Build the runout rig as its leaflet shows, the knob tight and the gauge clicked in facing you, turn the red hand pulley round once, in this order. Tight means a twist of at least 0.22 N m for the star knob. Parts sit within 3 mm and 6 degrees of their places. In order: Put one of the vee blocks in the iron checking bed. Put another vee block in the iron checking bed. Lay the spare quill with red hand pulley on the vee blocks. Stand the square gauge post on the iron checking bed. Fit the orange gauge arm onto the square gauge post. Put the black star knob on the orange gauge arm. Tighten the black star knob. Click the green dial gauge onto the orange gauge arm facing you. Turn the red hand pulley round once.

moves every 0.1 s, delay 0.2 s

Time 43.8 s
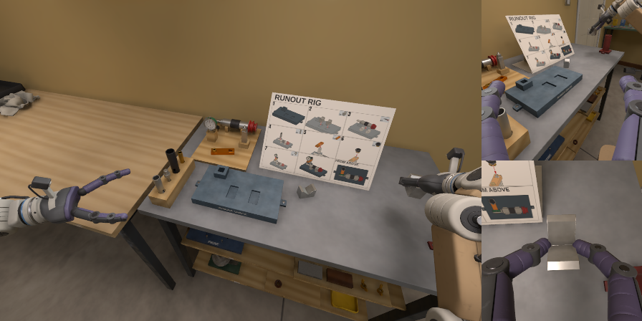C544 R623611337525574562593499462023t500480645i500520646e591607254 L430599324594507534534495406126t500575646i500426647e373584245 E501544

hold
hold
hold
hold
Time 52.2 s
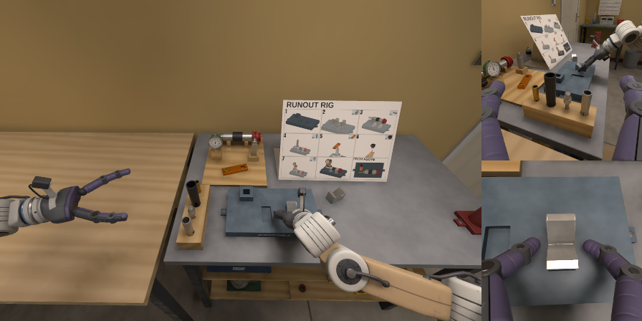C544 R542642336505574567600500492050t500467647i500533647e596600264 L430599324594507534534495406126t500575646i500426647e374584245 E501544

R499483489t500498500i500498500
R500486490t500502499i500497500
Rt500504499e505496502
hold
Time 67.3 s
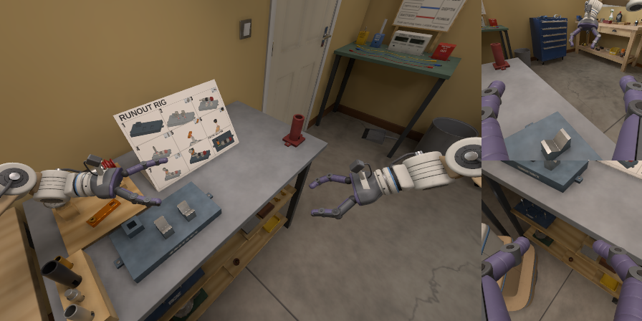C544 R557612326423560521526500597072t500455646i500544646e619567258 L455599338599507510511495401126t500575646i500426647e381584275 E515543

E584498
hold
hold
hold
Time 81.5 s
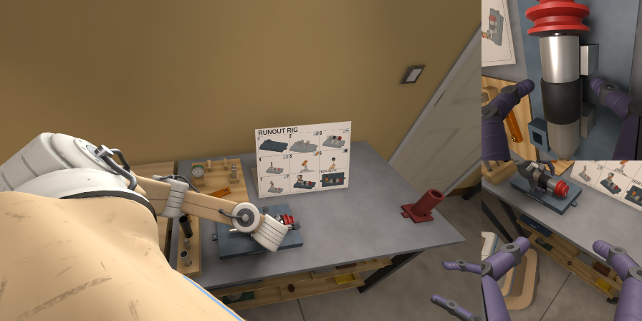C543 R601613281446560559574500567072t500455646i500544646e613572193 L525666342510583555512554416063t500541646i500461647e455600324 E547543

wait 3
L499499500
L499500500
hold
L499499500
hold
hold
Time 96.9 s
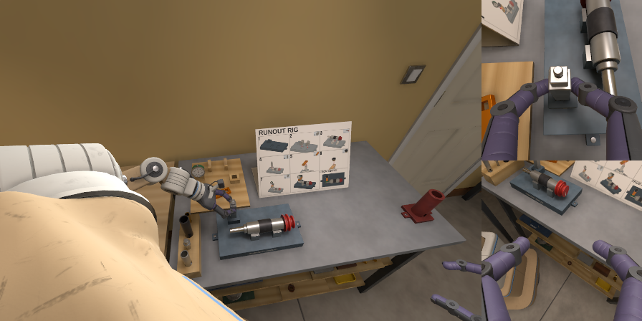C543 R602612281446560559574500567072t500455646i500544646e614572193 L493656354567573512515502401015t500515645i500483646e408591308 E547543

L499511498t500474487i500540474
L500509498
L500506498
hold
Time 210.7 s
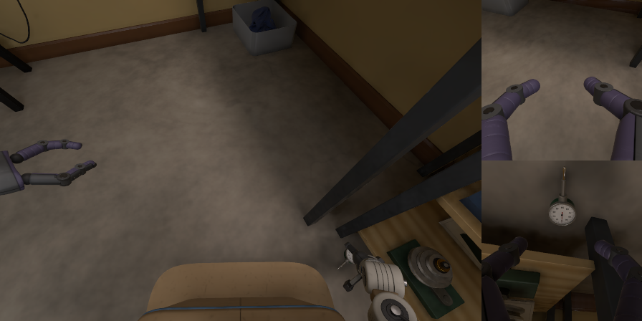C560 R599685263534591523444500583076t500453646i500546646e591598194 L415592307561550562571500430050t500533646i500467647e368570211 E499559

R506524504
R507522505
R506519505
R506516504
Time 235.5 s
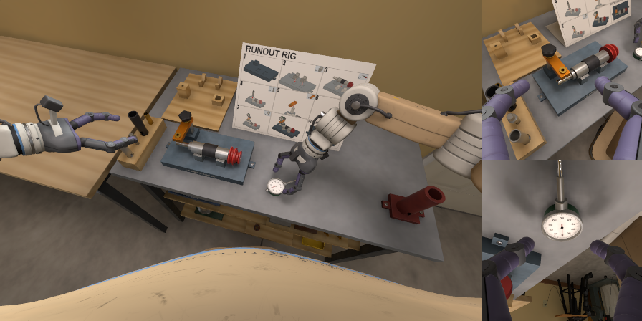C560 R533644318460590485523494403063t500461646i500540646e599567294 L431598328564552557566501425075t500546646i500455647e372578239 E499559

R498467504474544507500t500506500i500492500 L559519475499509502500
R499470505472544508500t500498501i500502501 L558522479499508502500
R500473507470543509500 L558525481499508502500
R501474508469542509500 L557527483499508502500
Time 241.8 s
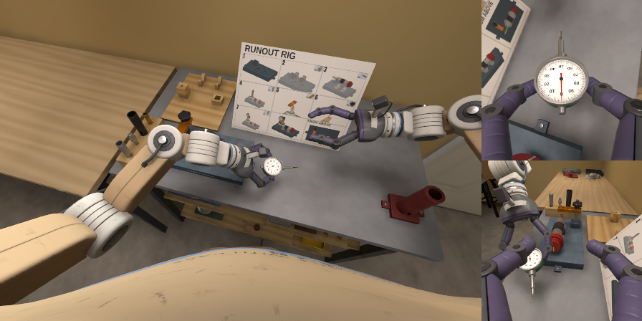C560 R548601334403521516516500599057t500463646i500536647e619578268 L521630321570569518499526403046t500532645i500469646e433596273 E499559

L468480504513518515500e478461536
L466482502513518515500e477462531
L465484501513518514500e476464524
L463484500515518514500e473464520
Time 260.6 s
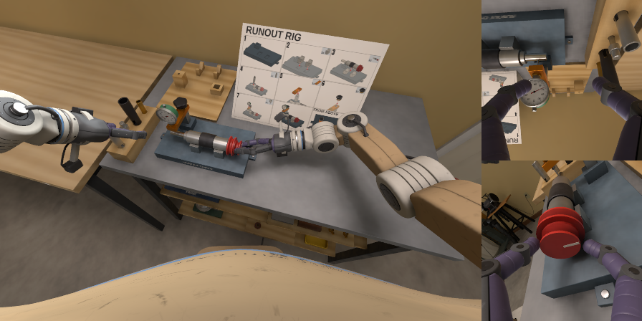C560 R502628336404528505522562576047t500468646i500531647e581587285 L430598329516579559404500527069t500543646i500457647e371548271 E499559

Ri500495500
Rt500507499i500492498
Rt500513497i500484495
R501498498502499500500t500518495i500477492
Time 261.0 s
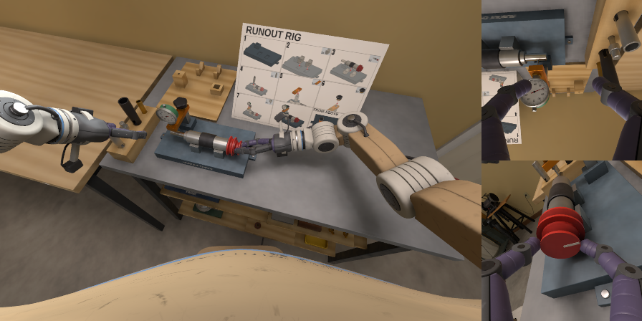C560 R502628336404528505522562576043t500468646i500528647e581587285 L430598329516579559404500527069t500543646i500457647e371548271 E499559

R501498498510499496500
R501497498521499492500t500518495i500477492
R501497497530499489500
R500497497537499487500e517518472
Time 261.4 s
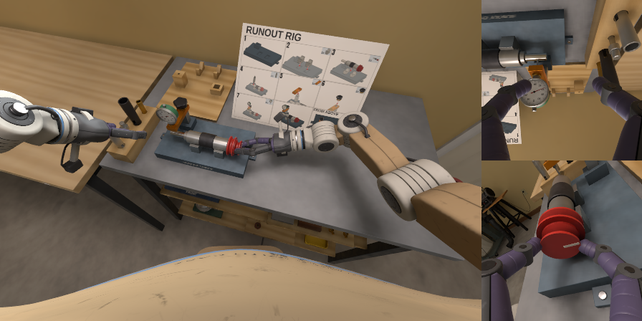C560 R502628336405531507523554581040t500470646i500527646e582588284 L430599329517579559404500527069t500543646i500457647e371548271 E499559

R500497496541499485500
R500498496543500484500
R500498496542500484500
R500498496539501485500
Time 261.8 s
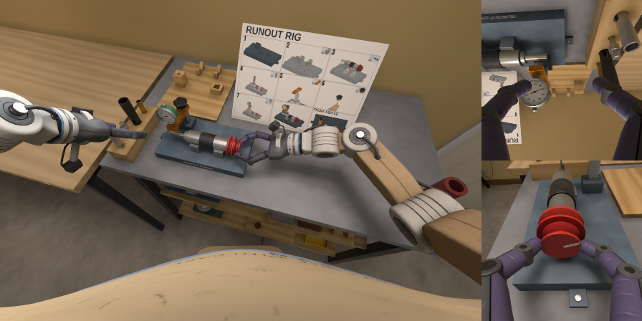C560 R502628336412541525527500596040t500471646i500527646e588596272 L430598329517579559404500527069t500543646i500457647e371548272 E499559

R501499496534501488500
R501499497528501490500t500513497i500482495
R501499498517501494500t500504499i500494499
Rt500499500i500501500
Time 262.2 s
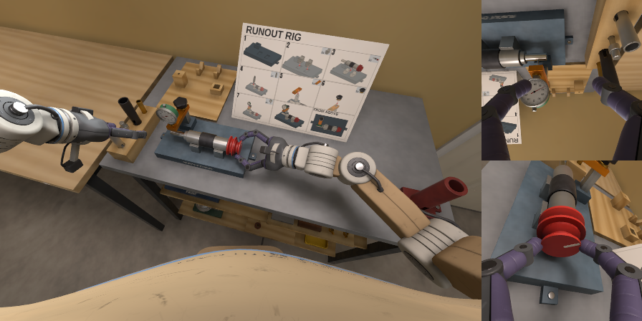C560 R502628335421539547523447582040t500471646i500527646e591601259 L430598329517579559404500527069t500543646i500457647e371548272 E499559

Rt500497500i500503500
R501499499t500495500i500505500
Rt500495500i500507500
Rt500497500i500505500
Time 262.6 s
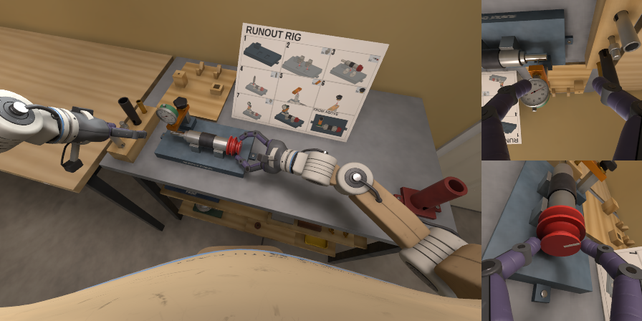C560 R502628335423537551521439576045t500468646i500529647e591602255 L430598329516579559404500527069t500543646i500457647e371548272 E499559

Rt500499500
R501499499499500501500t500501500
R501498500490500504500
R501498501480499508500
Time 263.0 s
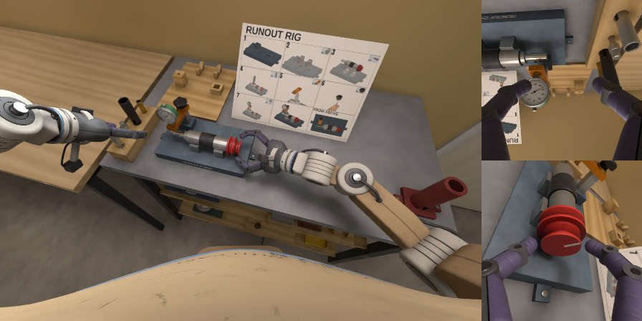C560 R502628335423537551521439576054t500464646i500535647e591602255 L430598329517579559404500527069t500543646i500457647e371548272 E499559

R501498502470498512500
R502499502463498514500
R502499502458499516500
R502499501457500516500
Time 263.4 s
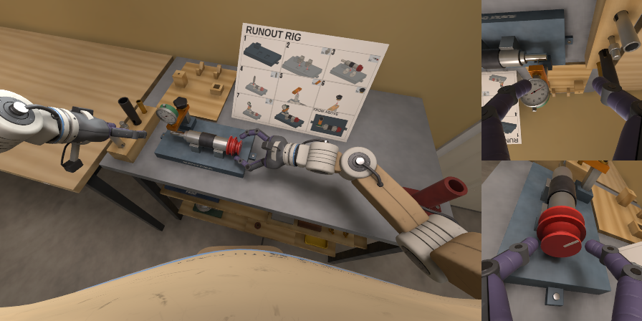C560 R502628336417541538526468591053t500465646i500535647e591601261 L430598329516579559404499527069t500543646i500457647e371548272 E499559

R502499501458500516500
R502499500460500515500
R501499500465501513500
R500499500472501510500
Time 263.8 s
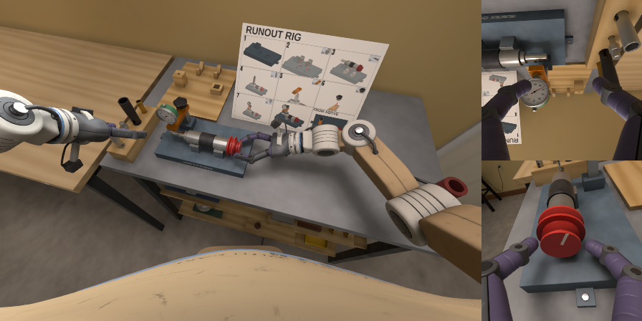C560 R502628336408536515527530592053t500465646i500535647e586594274 L430598329516579559404499527069t500543646i500457647e371548272 E499559

R501499499484500506500
R502499499494500502500
R501499498
hold
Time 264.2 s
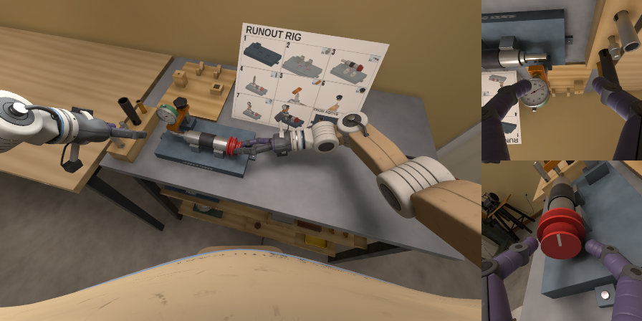C560 R502628336404527505521561576053t500465646i500535647e581587285 L430598329516579559404499527069t500543646i500457647e371548271 E499559

Rt500505500i500495500
hold
Rt500505500i500495500
Rt500501500i500495500
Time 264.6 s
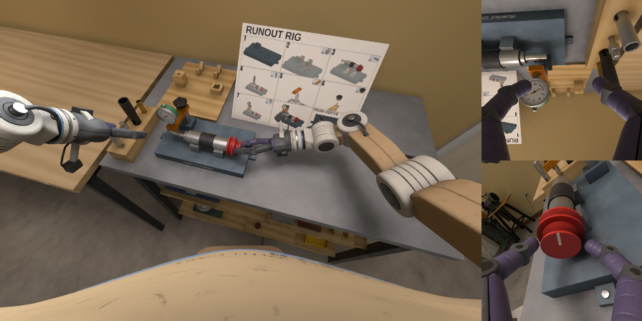C560 R502628336404528505521562576052t500466646i500534647e581587285 L430598329516579559404499527069t500543646i500457647e371548272 E499559

Ri500495500
Ri500495500
Rt500505499i500495499
Rt500512497i500487496
Rt500518495i500479493
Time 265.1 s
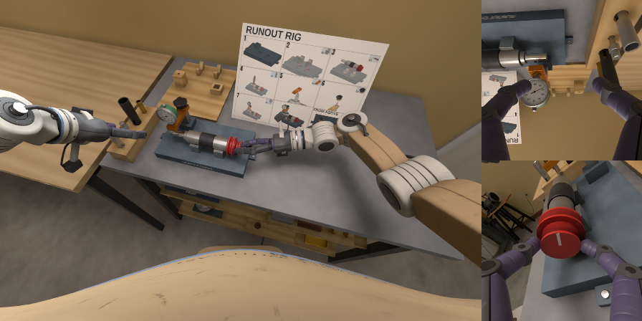C560 R502628336404528505522562576043t500468646i500528647e581587285 L430598329516579559404500527069t500543646i500457647e371548271 E499559

Ri500478492
R501498498502500500500t500518495i500477492
R501498498510500496500
R501497498520499492500t500517495
R501497497530499489500
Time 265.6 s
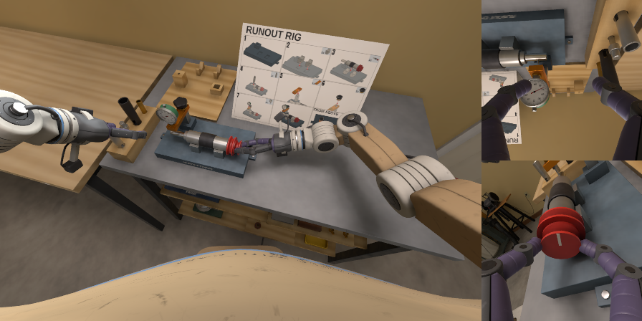C560 R502628336404528505522561576040t500471646i500527646e581587285 L430598329517579559404500527069t500543646i500457647e371548272 E499559

R501497497537499487500
R501497496541499485500
R500498496544500483500e516515469
R500498496543500484500e513514468
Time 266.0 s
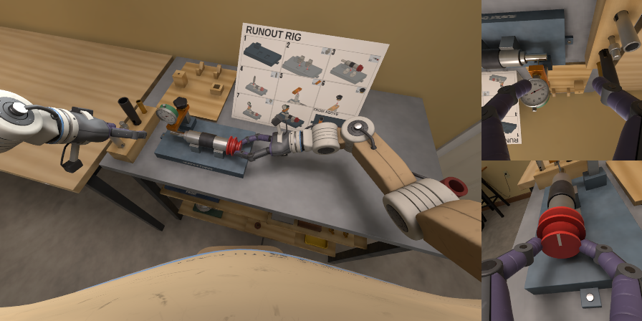C560 R502628336409538516527525593039t500471646i500527646e586594275 L430598329517579559404500528069t500543646i500457647e371548271 E499559

R501498496540501485500e508513469
R501499497535501487500
R501499497528502490500t500513497i500482495
R501499498517501495500t500504499i500494499
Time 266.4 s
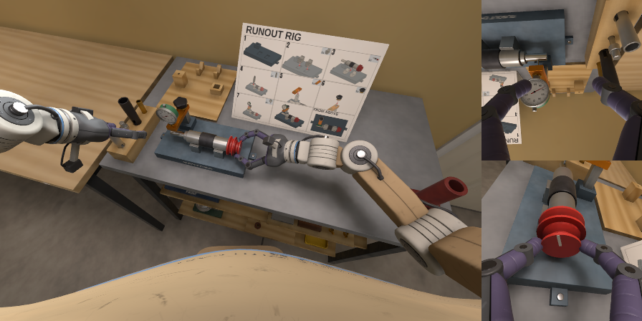C560 R502628336418541540525463589040t500471646i500527646e591600262 L430598329517579559404500527069t500543646i500457647e371548272 E499559

Rt500499500i500501500
R501499499501500500500t500497500i500503500
Rt500496500i500505500
Rt500495500i500507500
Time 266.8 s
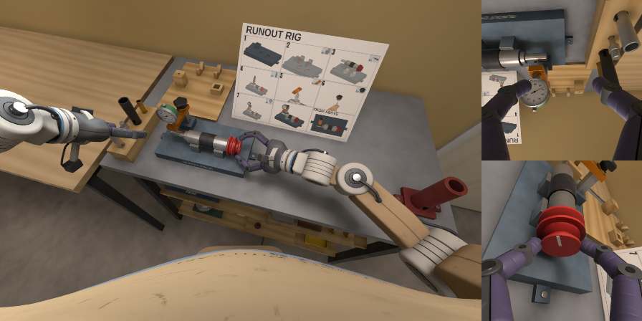C560 R502628335423537552521438576042t500469646i500528647e591603255 L430598329517579559404500527069t500543646i500457647e371548272 E499559

Rt500497500i500505500
Rt500499500
R501499499499500501500
R501498500490499504500
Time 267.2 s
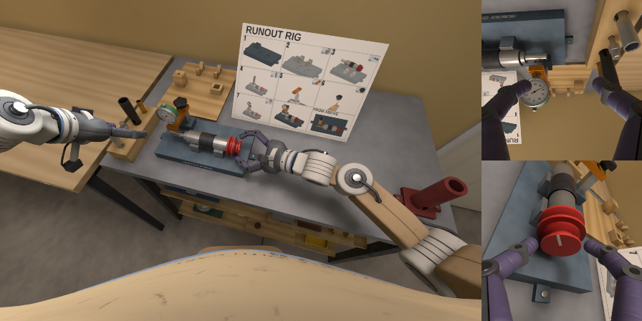C560 R502628335423537552521439576053t500464646i500534647e591603255 L430598329517579559404500527069t500543646i500457647e371548272 E499559

R502498501480499508500
R502498502470499511500
R501499501463499514500
R502499502458499516500
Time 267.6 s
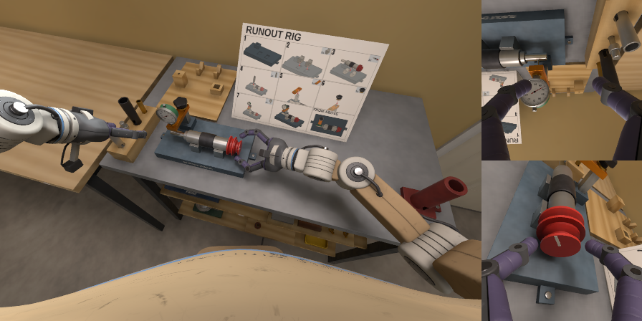C560 R502628336420539546524450583054t500465646i500535647e591602259 L430598329516579559404499527069t500543646i500457647e371548272 E499559

R502499502456499517500
R502498501457499516500
R501499500459500515500
R501499500465501513500
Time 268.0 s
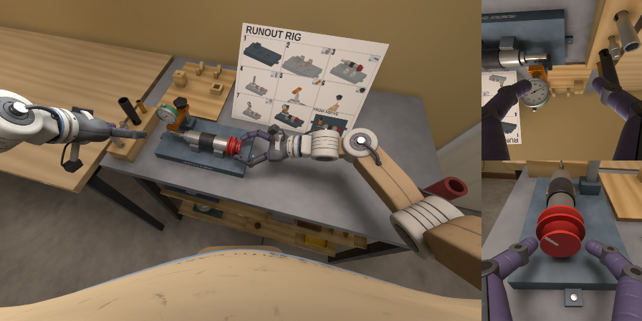C560 R502628336411540523528507596054t500465646i500535647e588596271 L430598329516579559404499527069t500543646i500457647e371548272 E499559

R501499500472501510500
R501499499484501506500
hold
R501499498
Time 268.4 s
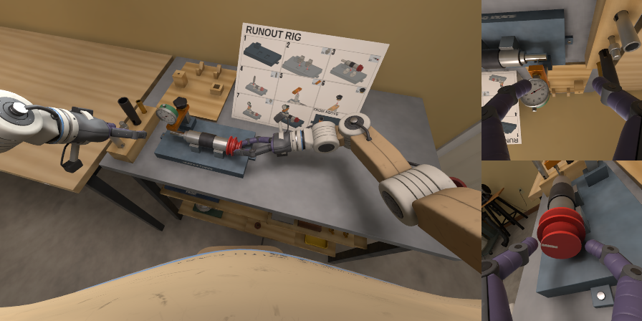C560 R502628336404529506522557579054t500465646i500535647e582588283 L430598329516579559404499527069t500543646i500457647e371548272 E499559

hold
hold
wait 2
Rt500505500i500495500
hold
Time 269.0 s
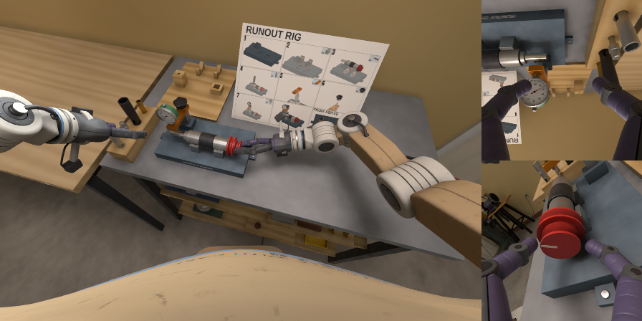C560 R502628336404528505522562576054t500465646i500535647e581587285 L430598329516579559404500527069t500543646i500457647e371548271 E499559

Rt500505500i500495500
Rt500501500i500495500
Ri500495500
Ri500495500
Rt500504499i500495499
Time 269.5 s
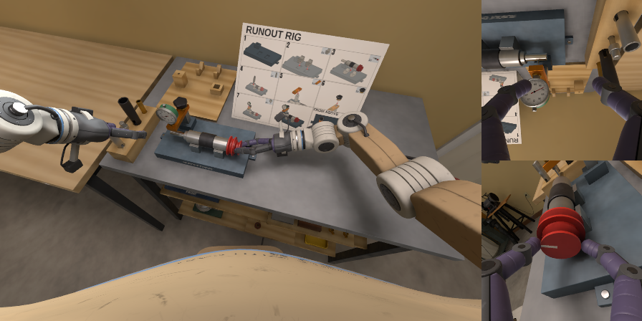C560 R502628336404528505522561576044t500469646i500529647e581587285 L430598329517579559404500527069t500543646i500457647e371548272 E499559

Rt500511497i500487496
Rt500517496i500479493
Rt500517495i500478492
R501498498505499498500t500517495i500477492
R501498498515499494500
R501497497526499490500
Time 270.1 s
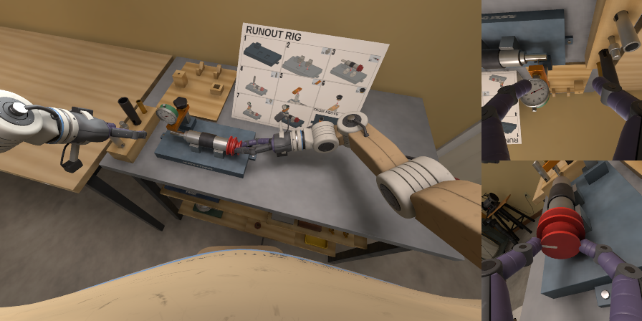C560 R502628336404528505522561576040t500470646i500527646e581587285 L430598329517579559404500527069t500543646i500457647e371548272 E499559

R501497497534499488500
R501497496539499486500
R500498496542499484500
R500498496543500484500
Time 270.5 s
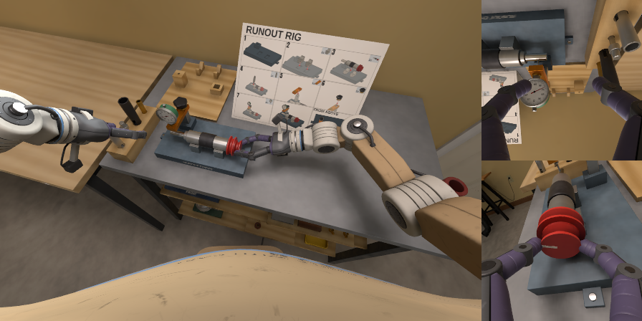C560 R502628336408537514526531591040t500470646i500527646e585593276 L430598329517579559404500527069t500543646i500457647e371548272 E499559

R500498496542501485500
R501499496537501486500e508511471
R501499497532501488500
R501499497522501492500t500508498i500488497
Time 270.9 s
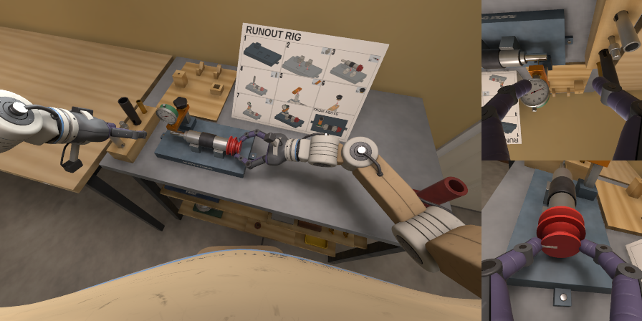C560 R502628336416542534526477594040t500471646i500527646e589600263 L430598329517579559404500527069t500543646i500457647e371548272 E499559

R501499498511501496500t500501500i500500501
Rt500498500i500502500
Rt500496500i500504500
R501499499500500501500t500495500i500506499
